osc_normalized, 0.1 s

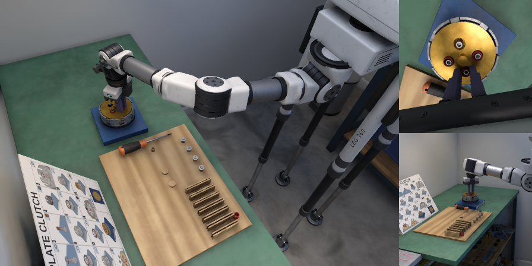R 752 -371 103, 0 0 -100, -74 -67 0, 16. Base. Camera 932 410 933, -35 -52 -78, -87 49 7

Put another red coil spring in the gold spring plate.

[0.000, 0.000, -0.003, 0.000, 0.000, 0.000, 0.43, 0.000, 0.000, 0.000]
